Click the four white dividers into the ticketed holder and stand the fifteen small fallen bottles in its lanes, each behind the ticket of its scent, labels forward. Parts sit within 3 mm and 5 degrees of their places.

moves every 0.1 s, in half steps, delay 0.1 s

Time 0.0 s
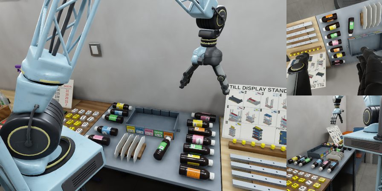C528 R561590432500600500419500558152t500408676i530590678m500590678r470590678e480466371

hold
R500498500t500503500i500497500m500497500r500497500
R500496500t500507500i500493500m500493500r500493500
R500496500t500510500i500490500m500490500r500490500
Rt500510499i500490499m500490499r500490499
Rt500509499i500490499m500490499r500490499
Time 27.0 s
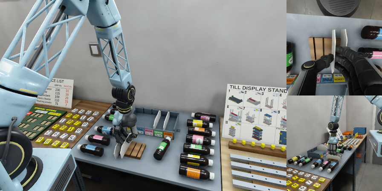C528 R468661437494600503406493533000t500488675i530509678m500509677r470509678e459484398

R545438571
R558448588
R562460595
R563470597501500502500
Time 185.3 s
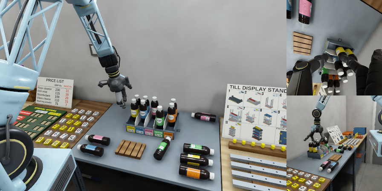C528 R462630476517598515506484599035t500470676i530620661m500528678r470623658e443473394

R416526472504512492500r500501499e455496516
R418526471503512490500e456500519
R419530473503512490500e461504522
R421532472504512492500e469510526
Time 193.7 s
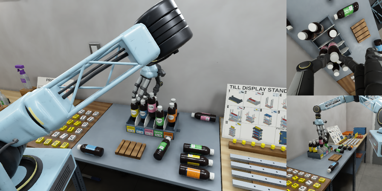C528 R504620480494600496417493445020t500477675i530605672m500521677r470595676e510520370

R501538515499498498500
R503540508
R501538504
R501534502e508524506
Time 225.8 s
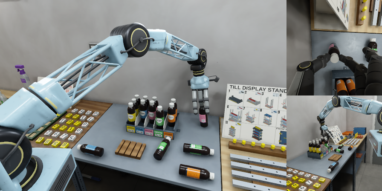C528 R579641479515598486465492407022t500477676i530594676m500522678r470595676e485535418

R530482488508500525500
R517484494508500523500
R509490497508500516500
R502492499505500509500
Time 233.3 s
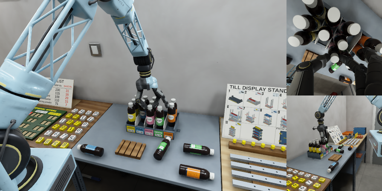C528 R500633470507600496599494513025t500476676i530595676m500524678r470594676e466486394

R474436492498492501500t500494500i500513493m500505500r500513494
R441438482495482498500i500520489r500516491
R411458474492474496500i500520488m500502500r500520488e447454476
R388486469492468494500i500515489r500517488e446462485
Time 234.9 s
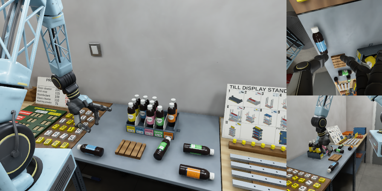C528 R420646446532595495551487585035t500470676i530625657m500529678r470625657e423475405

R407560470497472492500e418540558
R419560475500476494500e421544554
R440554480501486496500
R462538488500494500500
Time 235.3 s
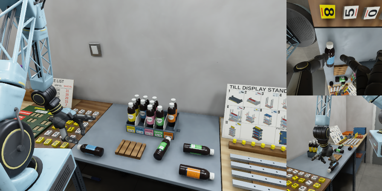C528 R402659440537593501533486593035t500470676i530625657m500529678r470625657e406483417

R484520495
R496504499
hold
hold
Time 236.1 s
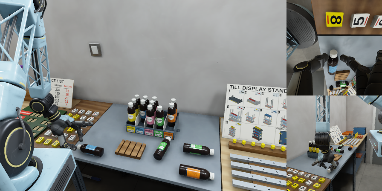C528 R400668439537593501532486594034t500470676i530625657m500528678r470625657e400490424

R509526497t500502500i500499500m500498500r500499500
R504512499t500505500i500501499m500497501r500501499
Rm500497501
Rt500504500
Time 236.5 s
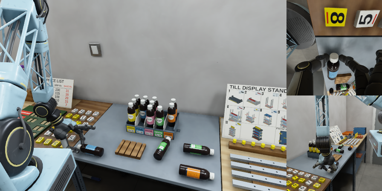C528 R401673438537593501532486594026t500474676i530624657m500523678r470624657e399495428

Rt500502499i500499501m500496498r500499501
Rt500504498i500494506m500492497r500494505
Rt500507498i500493506m500489496r500493506
Rt500507498i500492506r500493506
R502498499t500507498i500492506m500489497r500492506
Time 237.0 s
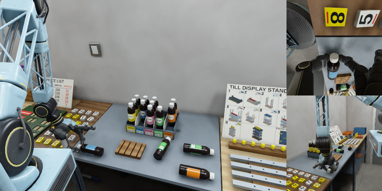C528 R401673438537593501532486594022t500476675i530620661m500521678r470621660e399495428

R504490499t500507498i500492506r500492506
R506478498500502500500i500492505r500492506
R511458496501504502500i500492505r500492505e529462469
R521438493501504504500i500492505r500492505
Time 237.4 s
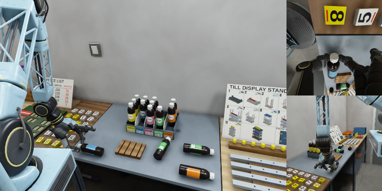C528 R402670438537593501532486594022t500476675i530611668m500521678r470612667e399493426

R535422486501504508500i500492505r500493504
R549416481499504511500i500492505r500493504
R562420477500504513500
R573430473499504511500
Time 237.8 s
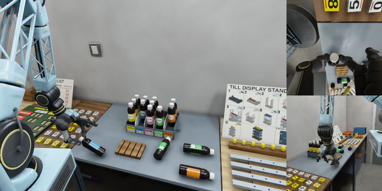C528 R409655435532595501536487593022t500476675i530601674m500521678r470603673e410478412

R577448472498504507500i500499500m500489496r500497501
R576464474496504508500
R568476477499502509500r500498501
R560484477503502514500i500498501r500497501
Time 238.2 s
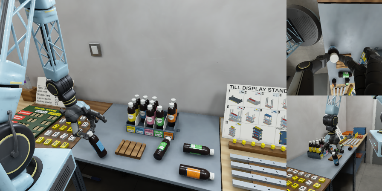C528 R425643430525597500539490592022t500476675i530598675m500521678r470598675e422467394

R542490481504502518500
R530490490506500519500e543488458
R521492493507500521500e540492461
R511492494508500518500
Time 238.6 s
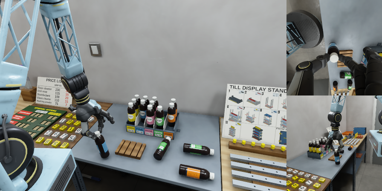C528 R435641426513599503540492591022t500476676i530596676m500521678r470595676e432464384

R508494497506500513500
hold
hold
hold
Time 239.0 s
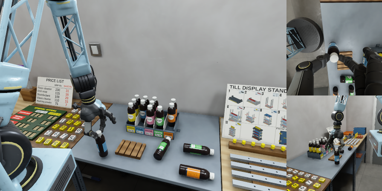C528 R436640425504600507541492591022t500476676i530596676m500521678r470595676e439463378

hold
hold
R500508500499500503500
R500514500497500503500t500511496i500500499m500484494r500501500
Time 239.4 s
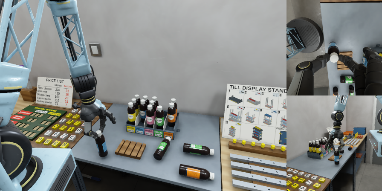C528 R436640425504600507541492591022t500476676i530596676m500521678r470595676e439463378

R500514500t500514495m500480492
R500510500t500515495i500499500m500479492
R498508501r500499500
R500508500t500511497m500484494
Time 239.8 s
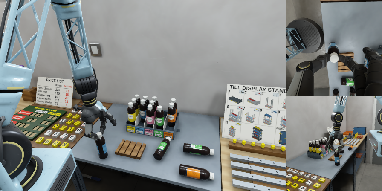C528 R436643425502600505541494591021t500477675i530595676m500521678r470596676e441466381

Rt500503499m500494498r500500499
R500502500t500499500i500501500m500500501r500501500
Rt500499500m500501500
Rt500499500
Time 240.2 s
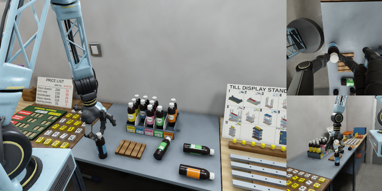C528 R436643425502600505541494591023t500476675i530596676m500522678r470596676e441466382

Rt500499500m500501499
Rt500497500m500503500
Rt500492500i500509495m500508500r500509495
Rt500489500i500517490m500508500r500517490
Ri500517490r500517490
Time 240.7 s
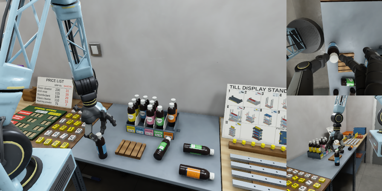C528 R436643425502600505541494591030t500472676i530597675m500526678r470597675e441466382

R500498500500514500500t500497500i500516489r500516489
R500496500500538500500t500501500i500513490r500513490
R498496501501556497500i500510492r500510492
R498498501503566497500
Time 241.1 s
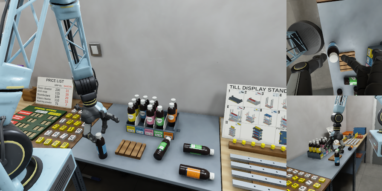C528 R436643425503600505552494585043t500465676i530618662m500531678r470618663e439465383

R498498501501554497500i500503497r500503497
R502498499499526498500
Ri500501499r500501499
R500500500
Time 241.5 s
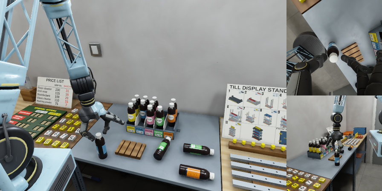C528 R436643426506600504579493561041t500466676i530624657m500531678r470624658e431464385

hold
Rt500503500m500497500
R501496497t500504500m500495500
Rt500507500m500492500
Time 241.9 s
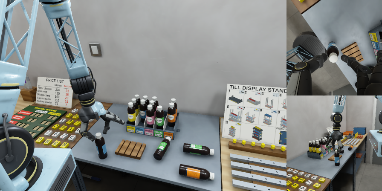C528 R436643426506600504579493561041t500467676i530624657m500531678r470624657e431464385

R499500498t500510500m500491500
R499504498t500501500m500498500
Rt500505499i500497503m500492498r500497503
Rt500509497i500495505m500486495r500493506
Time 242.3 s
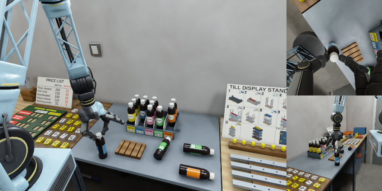C528 R436643425506600504579493561025t500474676i530624657m500523678r470624657e430464385

Rt500513495i500493506m500480492r500493506
Ri500492506r500492506
Rt500514496i500492506m500481493r500492506
Ri500492506r500492506
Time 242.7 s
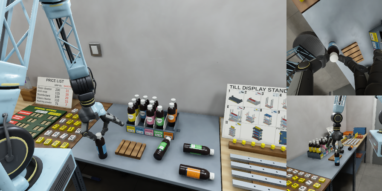C528 R436643425506600504579493561021t500476675i530617663m500520677r470617663e430464385

R501494502500496500500i500492505r500492505
R506484504500490500500i500492505r500492505
R513472508500478500500i500492505m500480492r500492505
R522462514501464502500i500492505r500492505e523484450
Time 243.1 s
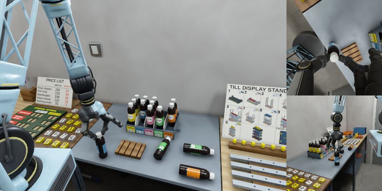C528 R436642426506600504577493564021t500476675i530608670m500521677r470607670e431464383

R527456516501456502500i500492505r500492504e518484447
R527458518500452500500e516486454
R530464519500450500500e515490463
R531466521500450500500i500499500r500496501e517494469
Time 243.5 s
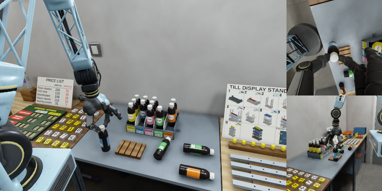C528 R442633429504600506554492584021t500476675i530599675m500521677r470598675e435460373

R531468521500448500500e525498468
R536470524501444502500e537502473
R538474525501440502500i500498500e544508474
R541474528500438500500e549510477
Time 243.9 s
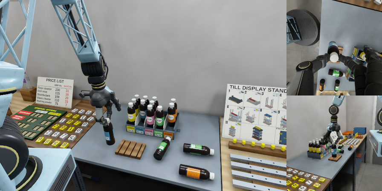C528 R448626433502600507517493598021t500476675i530598675m500521677r470594676e441460367

R545476531500432500500i500497501e556516479
R548476536500426500500e566522482
R552476541500422500500e573530484
R555478544500418500500
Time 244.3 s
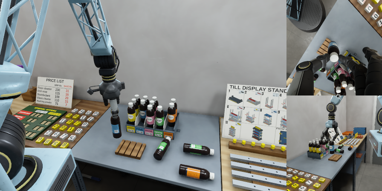C528 R458621440498600507467493594021t500476675i530595676m500521677r470594676e453463362

R557480548500414500500
R556484553500412500500
R557486555503410501500
R557492561503408501500
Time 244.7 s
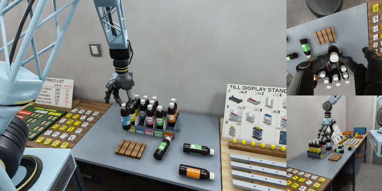C528 R470617451494600504417493556021t500476675i530594676m500521677r470594676e471472360

R557496567502410499500e586578523
R549502568499422498500e572576532
R540506560500436500500e552566535
R526506546502456499500e531546529
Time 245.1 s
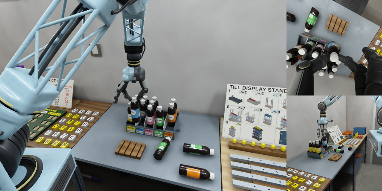C528 R482616464492600500400492495021t500476675i530594676m500521677r470594676e489488364

R517504530501476497500
R507502514501490497500
R499500504502496499500
hold
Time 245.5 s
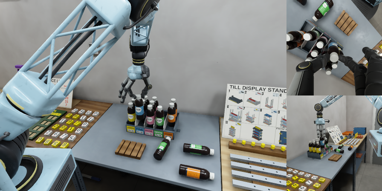C528 R486617471493600498404493472021t500476675i530594676m500521677r470594676e494496369

hold
R499508504
R501518508499502498500
R505530513
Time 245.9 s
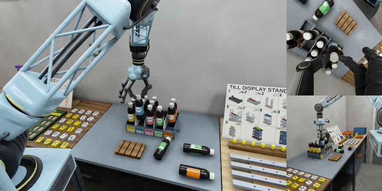C528 R486618472493600499404493471021t500476675i530594676m500521677r470594676e494496369

R505534515
R503538514
R503538509
R501538504
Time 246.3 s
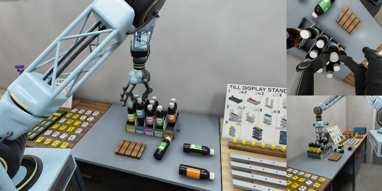C528 R487625475494600498404493472021t500476675i530594676m500521677r470594676e495500374

R500536500
R500522500
hold
hold
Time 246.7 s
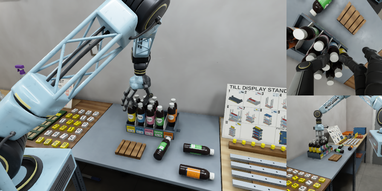C528 R487633475494600499404493472021t500476675i530594676m500521677r470594676e497504377

hold
R499500498500502500500
R499504498
R499506498e508510497
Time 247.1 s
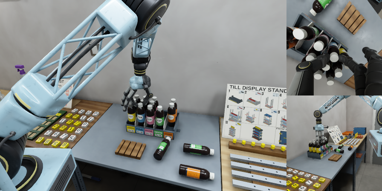C528 R487633475494600499404494473021t500476675i530594676m500521677r470594676e497504377

R499508498e508510499
Re504506501
hold
hold
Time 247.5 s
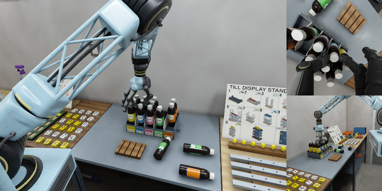C528 R487634475494600499404494473021t500476675i530594676m500521677r470594676e498505377

hold
R498506501t500506498m500490497
Rt500499500m500499500
Rm500501500
Rt500499500
R500494500t500499500m500501500
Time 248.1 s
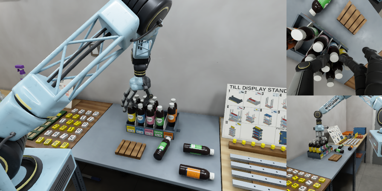C528 R487634475494600499404494473023t500475676i530594676m500522677r470594676e498505377

R501478497i500502499m500499500r500502499
R508452493t500496500i500504498m500503500r500504498
R522434484m500504500
R555440462498504501500i500509496r500509496
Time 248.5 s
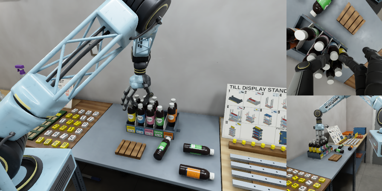C528 R488629475494600499404494473026t500474676i530596676m500523678r470595675e497503375

R582460444497512503500t500498500i500517490m500503500r500517491
R602488433493538504500i500519488r500516490
R606510432489566506500i500516489r500515490e520508459
R604528433486586509500i500511492r500512491
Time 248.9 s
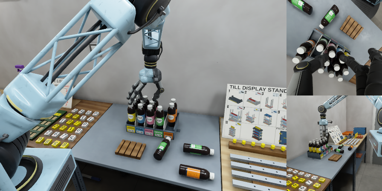C528 R504620464492600498401492486033t500470676i530611667m500527678r470610668e498498364

R603536431486596513500i500508494r500508494
R601540432487598517500i500505496r500506495
R598544433491598518500e536536458
R597550433496598518500r500503498e539540447
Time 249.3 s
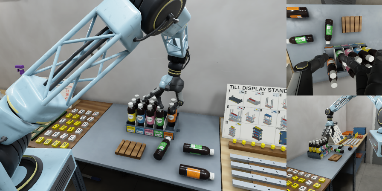C528 R526627449479598497417484553034t500470676i530624658m500528678r470622659e504503357

R597552431498598518500i500501499e537538436
R594554430502598518500
R591558431508594516500
R592562430509584514500
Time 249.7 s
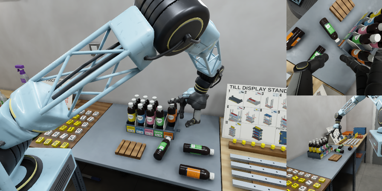C528 R546638435469594515477477595034t500470676i530623658m500528678r470625657e512511344

R591564431510570509500
R588566436506544504500
R583568440504520501500
R567564456
